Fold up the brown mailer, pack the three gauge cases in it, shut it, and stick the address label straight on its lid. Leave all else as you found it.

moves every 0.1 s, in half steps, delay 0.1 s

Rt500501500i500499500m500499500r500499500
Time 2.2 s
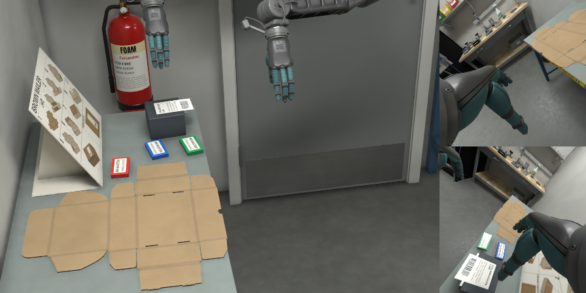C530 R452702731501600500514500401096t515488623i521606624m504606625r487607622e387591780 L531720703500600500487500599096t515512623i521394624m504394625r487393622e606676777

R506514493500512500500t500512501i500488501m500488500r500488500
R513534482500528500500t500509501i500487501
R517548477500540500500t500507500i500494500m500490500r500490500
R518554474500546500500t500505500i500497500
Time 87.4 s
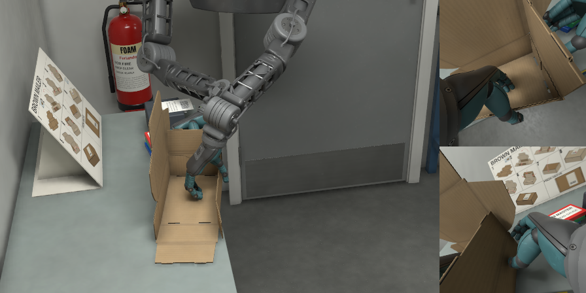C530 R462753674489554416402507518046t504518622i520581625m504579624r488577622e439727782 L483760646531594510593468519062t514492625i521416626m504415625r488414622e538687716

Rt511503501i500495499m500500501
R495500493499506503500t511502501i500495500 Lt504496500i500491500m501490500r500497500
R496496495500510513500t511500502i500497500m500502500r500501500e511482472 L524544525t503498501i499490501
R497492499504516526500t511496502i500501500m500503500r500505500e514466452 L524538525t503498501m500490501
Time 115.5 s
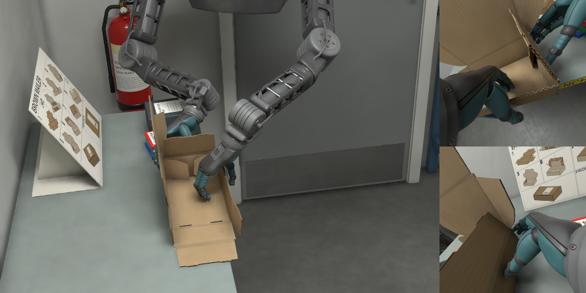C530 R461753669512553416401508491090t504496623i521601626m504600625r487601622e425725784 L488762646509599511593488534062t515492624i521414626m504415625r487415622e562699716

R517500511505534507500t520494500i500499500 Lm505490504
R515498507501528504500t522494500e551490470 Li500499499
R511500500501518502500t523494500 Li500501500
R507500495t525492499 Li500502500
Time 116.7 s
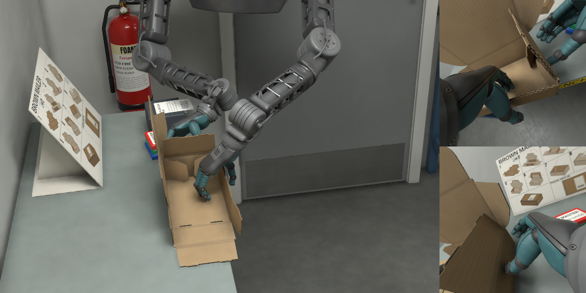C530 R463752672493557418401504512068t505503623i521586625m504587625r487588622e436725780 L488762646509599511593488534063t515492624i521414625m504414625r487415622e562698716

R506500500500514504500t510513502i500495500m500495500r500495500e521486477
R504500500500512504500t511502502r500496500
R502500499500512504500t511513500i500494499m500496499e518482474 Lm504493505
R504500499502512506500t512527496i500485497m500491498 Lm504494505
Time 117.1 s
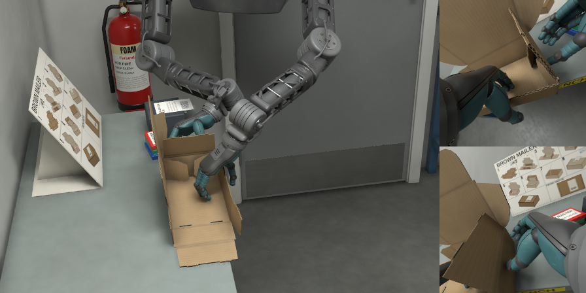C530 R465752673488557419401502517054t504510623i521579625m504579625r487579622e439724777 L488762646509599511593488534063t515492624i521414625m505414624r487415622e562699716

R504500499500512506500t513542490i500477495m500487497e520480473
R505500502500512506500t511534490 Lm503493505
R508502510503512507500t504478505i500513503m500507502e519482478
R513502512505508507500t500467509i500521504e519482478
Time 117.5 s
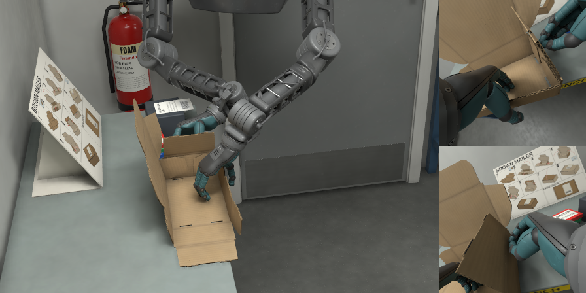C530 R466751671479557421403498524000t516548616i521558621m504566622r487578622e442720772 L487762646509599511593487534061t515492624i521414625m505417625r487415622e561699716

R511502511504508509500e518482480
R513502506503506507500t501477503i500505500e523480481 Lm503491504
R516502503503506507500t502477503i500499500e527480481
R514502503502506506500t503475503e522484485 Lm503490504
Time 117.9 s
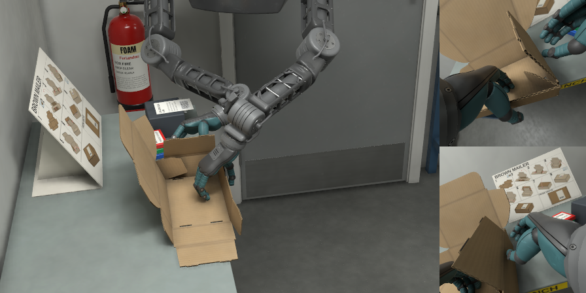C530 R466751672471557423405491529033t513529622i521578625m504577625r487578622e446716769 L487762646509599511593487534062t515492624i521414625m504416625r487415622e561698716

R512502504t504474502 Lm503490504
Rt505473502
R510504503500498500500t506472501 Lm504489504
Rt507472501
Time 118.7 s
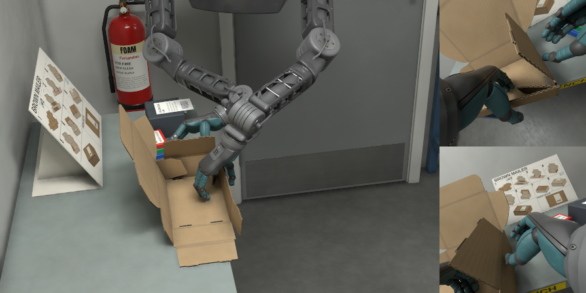C530 R467751673468557425406488531041t513521624i521576625m504577625r487578622e447715767 L487762646509599511593487534062t515492624i521414625m504416624r487415622e561698716

Rt510470499
hold
Rt510478498
Rt510480498
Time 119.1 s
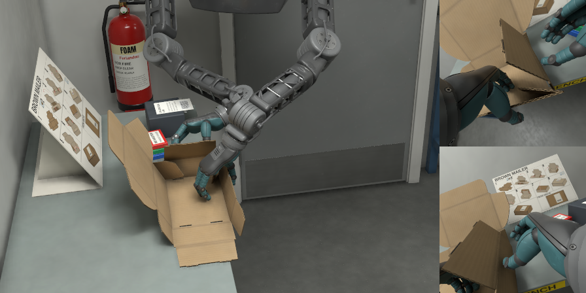C530 R467751673468558425406488530050t514512624i521576625m504577625r487578622e448715767 L488762646509599511593488534063t514493624i521414625m504414624r487415622e562699716

Rt510483498 Lt501498501
Rt511485499 Lm504491505
Rt511486499
Rt511488499 Lt501497500m504492505
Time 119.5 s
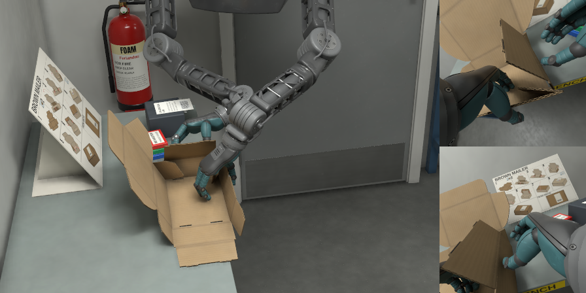C530 R467751673468558425405488530049t514512624i521576625m504577625r487578622e447715767 L488762646509599511593488534064t515493625i521414625m504414624r487415622e562699716

Rt511489499 Li500503501m502498503r500505500
Rt511490499 Lt501492500i500506500m500502501
Rt510492499 Lt501487500i500508500m500504501r500504500
Rt510493500 Lt500494500i500504500m501502501
Rt510495500
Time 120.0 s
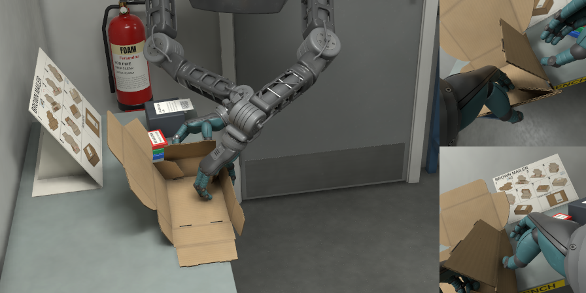C530 R468751673469558425405488530049t515513623i521576625m504577625r487578622e448715767 L488763646509599512593488534059t515489624i520416625m503415623r487419622e562699716

Rt510496500 Lt501500500i501502500m501501502
Rt509497500 Lt501501500i501501500
R501500504t509487500i500510500m500510500r500510500 Lt501497500i501503500m501501502
R501498519t509485501i500511500m500511500e489498498
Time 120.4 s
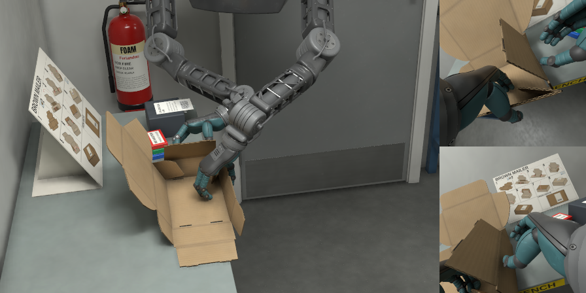C530 R468751672469558424405488530047t516515622i521576625m504577625r487578622e448715767 L488763647509599512593487533059t514490624i520417625m503415623r487420622e561699716

R502496533t508484501m500508500e474500499
R503496542502500499500t506488500e470504505
R502496544509498501500t501494499 L515546529
R498492546518492502500t498498500 L515544529t501494500i501506501m501504502r500504500
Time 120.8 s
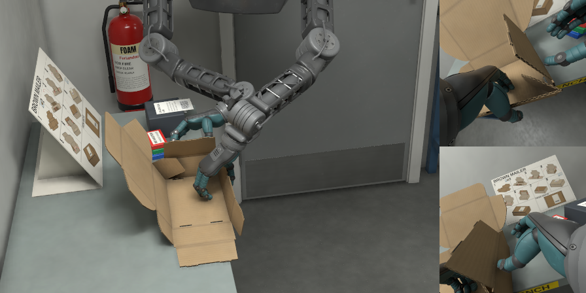C530 R468750677469557424405488530071t523502623i521587625m504587625r487587622e443715767 L487763647509599513593487533056t515488624i520418624m503417623r487421622e561699716

R497488544525486503500t497502500e462512519 L515536529
R499486543528480507500t497504500e467518525 L515520529t500496500m501504502
R504484539529472508500t496505500e466520530 L517504523t500496500i501506500m501503502r500503500
R511480528529456515500t495504501 L514490514505506492500t500496500i501506500m500503501r500503500
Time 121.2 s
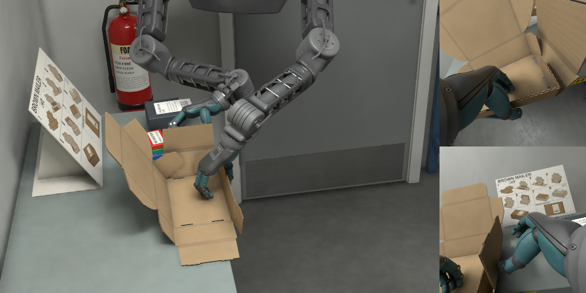C530 R467747685475568432403481517070t521502623i521587625m504587625r487587622e435718771 L488762648511598514593485533047t516482624i520421625m504420624r487424622e561698716

R515478518530440523500 L505480502501512497500t500494500i500505500m500504501r500504500
R518478513531432527500 L500480494495522504500t500493499i500506500m500505500r500504500
R519478512530434523500e427464500 L503492490493528505500t500492498i500506499m500505499r500504500
R514488510518458514500 L504500494495518504500t499498500i500504500m500504500r500505500
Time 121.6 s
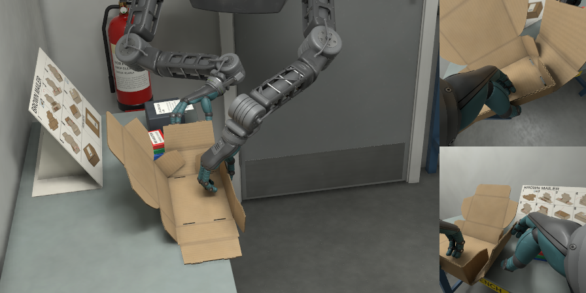C530 R471742691490580441410467471067t516506624i521587625m504587625r487588622e422717774 L489759649513598512596484524034t516476624i521429625m504425625r487429622e562697716

R505498502506486504500 Lt499500501i500503500m500504500r500505500
Lt500505502i500503501m500503501r500505500
Lt500505501i500504501m500504501r500505500
Li500504500m500504500r500505500
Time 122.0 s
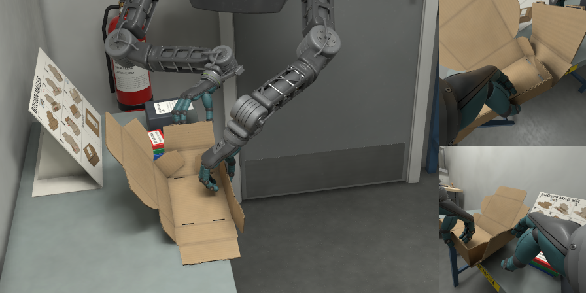C530 R473741692495584446419465453067t516506624i521587625m504587625r487588622e416713774 L490759648512599509598486517028t515475624i521434625m504430625r488435622e561697715

R500500500 Li500506500m500505500r500505500
L500500500i500506500m500505500r500505500
R500500500500498500500 Li500506500m500505500r500505500
R505494507509478507500 L500498496497510503500i500507500m500505500r500505500
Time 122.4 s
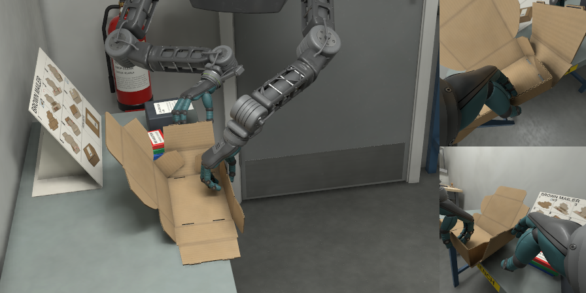C530 R473741692495584446419465453067t516506624i521587625m504587625r487588622e416713774 L490759648512599509598486517026t515479625i521440626m504436625r487441622e561697715

R514486514522450519500 L501496491492522507500i500506500m500505500r500505500
R519480516529432525500e439452497 L502496489491526510500i500506500m500505500r500504500
R522478513531428525500e440442493 L505498490490526508500m500505500r500503500
R526476512533428524500e450440491 L503500492493518505500m500505500
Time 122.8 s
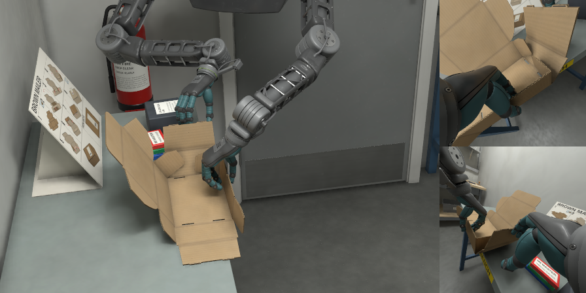C530 R476738695500590457443465426067t516506624i521587625m504587625r487588622e408707774 L490758647509600503599491505019t515479625i521448626m504442626r487448622e560696715

R528476511533428524500e461440487 L503500497498508501500m500506500
R521482509524446519500 Lt501480496i499508497m500504498
R510490505512472510500 Lt500494500i500500499m500501500
R505496502505490502500 L501502502500500500500t500493500i500498500m500501500
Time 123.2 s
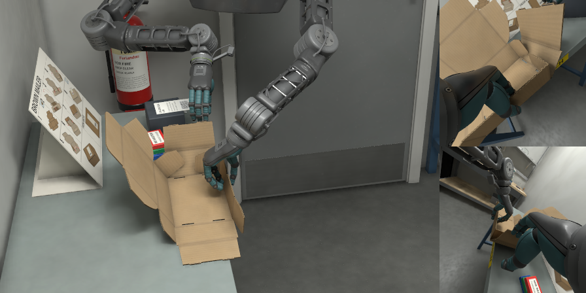C530 R481734698499597477492477403067t516506624i521587625m504587625r487588622e400696771 L491758645507600500600493497008t515474624i521452625m504449625r487449622e559695715

Lt501489497i500506497m500503499r500504500
Lt503472489i499515494m501508496r500500499
Lt505461480i497524488m501511494r500503500
Lt505464481i498525486r500502500
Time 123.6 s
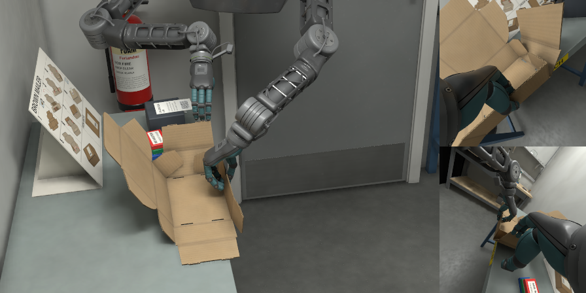C530 R482733699499598479496479402067t516506624i521587625m504587625r487588622e399695771 L491758646507600500600493497000t516466623i520451625m504453623r487451622e559696715

Lt505464481i498527485m500510495
hold
hold
R475502507502490499500 L496502512500490500500t504463480
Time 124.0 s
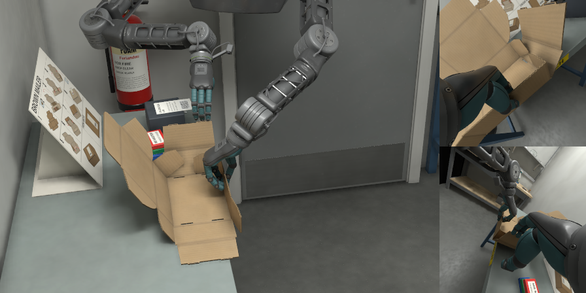C530 R482733698499598479496479402067t516506624i521587625m504587625r487588622e399695771 L491758645507600500600493497000t516465623i521452625m506454624r487453622e559696715

R447500513502480499500 L490502523500480500500
R426500519504474500500 L483502534500472500500
R416500517506470500500e425456569 L479502540500468500500
R406500512506466500500e426446575 L476502545500462500500
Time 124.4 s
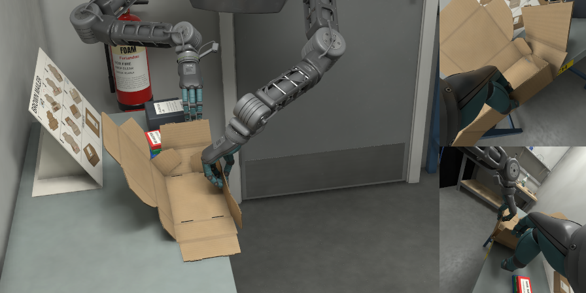C530 R472733701501598481509481402067t516506624i521587625m504587625r487588622e389691779 L489758650507600500599493510000t516465623i521453625m506454624r487453622e566699717

R399500510506464500500e435444576 L473502547502460499500i496525486m499511493
R397498505507462502500 L471500547502458499500
R400498495505462502500 L470500545500456500500i496524486r502506497
R405498487504462500500 L469500542500458500500
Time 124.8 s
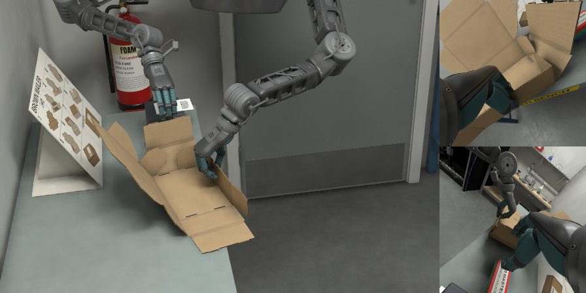C530 R454733703505599485531485406067t516506624i521587625m504587625r487588622e375679795 L484758658507600502593493535000t515465623i521454624m506453624r487453622e573704720

R410498483505464502500 L468500540500458500500
R414496475505464502500 L465500539500458500500
R417498472505462502500 L465500537500458500500m500511493r500503498
R426498468503462503500 L468500534500460500500
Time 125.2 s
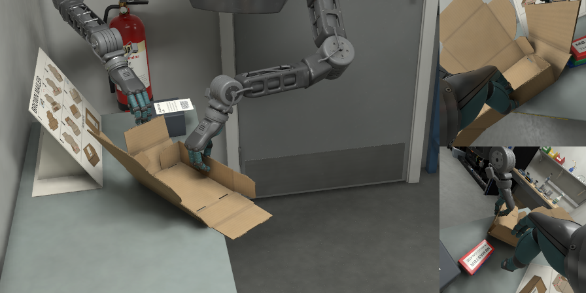C530 R431733699506599491559489420067t516506624i521587625m504587625r487588622e371673800 L475758669505600504575493565000t516465623i521453624m506454624r489454621e572708723

R437498468503466503500 L469500531500464500500
R451500472503472503500 L473500525500470500500
R463500475503476503500 L477500519500474500500e472504504
R479500484501486502500 L485500512502484499500
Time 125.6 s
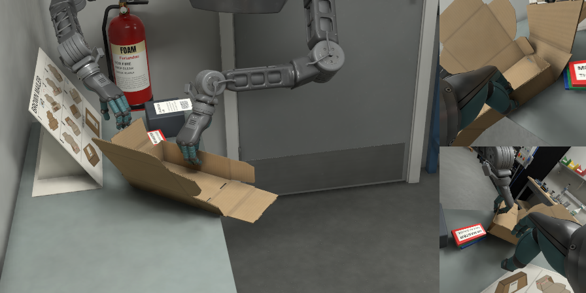C530 R417732692506600495577492437067t516506624i521587625m504587625r487588622e374675794 L468758675503600505555494583000t515465623i521453624m504454624r488454621e566712726

hold
R498500501
hold
R500500500
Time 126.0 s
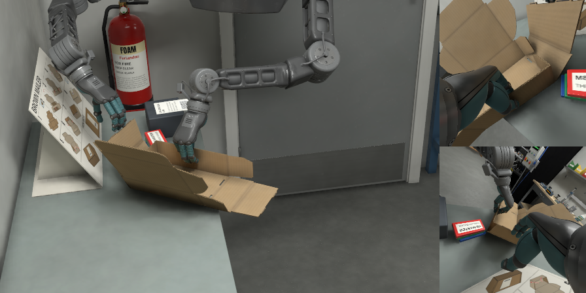C530 R414732690506600496581493442067t516506624i521587625m504587625r487588622e376675791 L467758677503600506549493587000t515465623i521453624m504454624r488454621e563712726

hold
R499500496500498500500 L500500500500498500500
R497498486500494500500 L499500498500494500500
R494498479500490500500 L499500498500490500500
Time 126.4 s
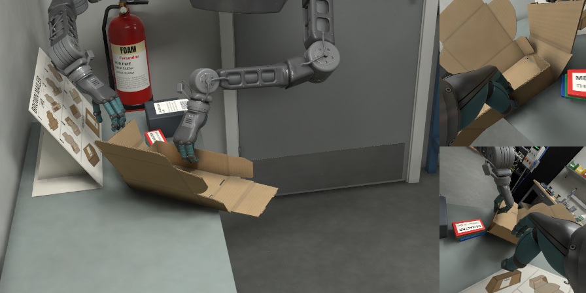C530 R414732689506600496582493443067t516506624i521587625m504587625r487588622e376675790 L467758677503600506548493587000t515465623i521453624m504454624r488454621e563712726

R495496476500488500500 L499500498500488500500
R493496477500488500500 L497500499500488500500
R493496477500488500500 L496500500499488498500
R496498482500492500500 L497500499499490498500
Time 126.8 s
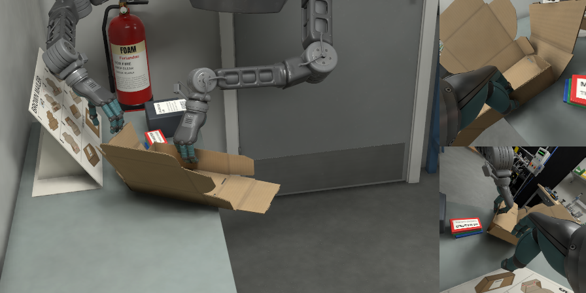C530 R413732685506600496586493449067t516506624i521587625m504587625r487588622e379676784 L466758676502600506542493591000t515465623i521453624m504454624r488454621e562712726

R498498490500496500500
R499500498
L501502502
hold
hold
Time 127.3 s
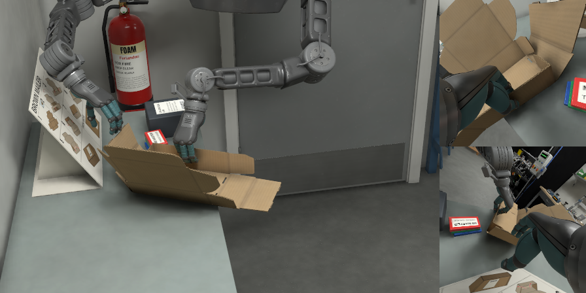C530 R412731682507600497588493453067t516506624i521587625m504587625r487588622e382676781 L466758676503600506537493592000t515465623i521453624m504454624r488454621e560713726

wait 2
Re497498499 L500498500e501504497
R500498500e496502500 Le500510496
Re496510501 Li496525485m502512492r500502499e500516496
Re496516501 Le500520494
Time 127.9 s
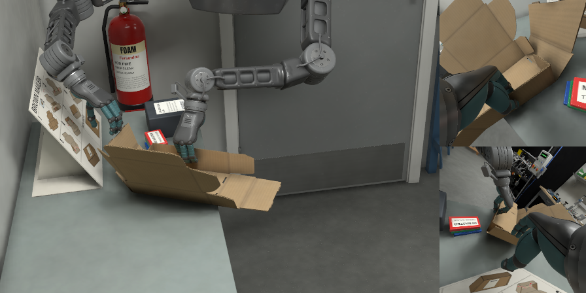C530 R412731682506600497588493453067t516506624i521587625m504587625r487588622e381676781 L466758676503600506538493592000t515465623i521453624m504454624r488454621e560714726

Re496518501 Le499522492
Re496520501 Le499524492
Re496522501 Le499526492
Re498524501 Le498528490
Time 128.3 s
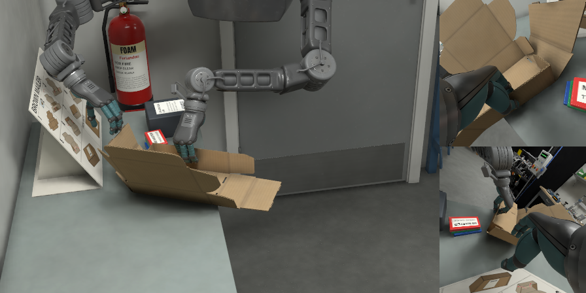C530 R412731682506600496588493453067t516506624i521587625m504587625r487588622e381680781 L466758676503600506538493592000t515465623i521453624m504454624r487454621e560719725

Re497524499 Le498528490
Re497524499 Le496528491
Re497524499 Le496528491
Re499526498 Le496528491
